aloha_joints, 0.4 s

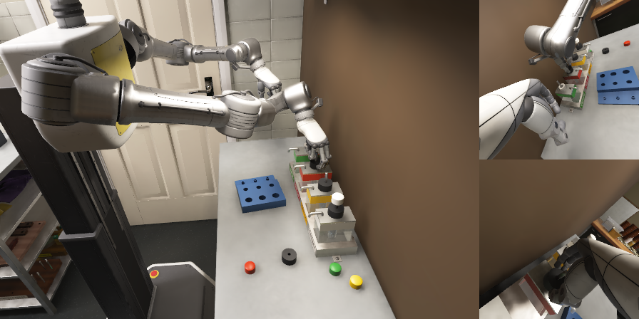R joints 74 -5 -82 47 51 -101 139, 684 75 1004, 0 0 -100, 34 -94 0, 43, tips 14 21 134, 26 81 135, 6 80 135, -11 44 65. L joints 16 67 -20 123 71 -61 -3, 551 344 1099, 0 0 -100, -71 71 -1, 6, tips 17 -34 123, 18 -67 124, 7 -46 80, -11 -43 71. Torso joints 922. Base. Camera 431 -769 1615, -1 82 -57, 100 -3 -7
[0.276, 1.174, -0.350, 2.140, 1.243, -1.063, -0.044, 0.06, 0.017, -0.034, 0.123, 0.018, -0.067, 0.124, 0.007, -0.046, 0.080, -0.011, -0.043, 0.071, 1.285, -0.091, -1.438, 0.819, 0.895, -1.769, 2.423, 0.42, 0.014, 0.021, 0.134, 0.026, 0.081, 0.135, 0.006, 0.080, 0.135, -0.011, 0.044, 0.065, 0.922, 0.000, 0.000, 0.000]

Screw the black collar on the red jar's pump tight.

[0.276, 1.174, -0.349, 2.140, 1.243, -1.062, -0.045, 0.06, 0.017, -0.034, 0.123, 0.018, -0.067, 0.124, 0.007, -0.047, 0.080, -0.010, -0.044, 0.071, 1.282, -0.088, -1.438, 0.829, 0.892, -1.773, 2.426, 0.50, 0.013, 0.017, 0.134, 0.025, 0.084, 0.135, 0.007, 0.084, 0.135, -0.011, 0.044, 0.071, 0.922, 0.000, 0.000, 0.000]
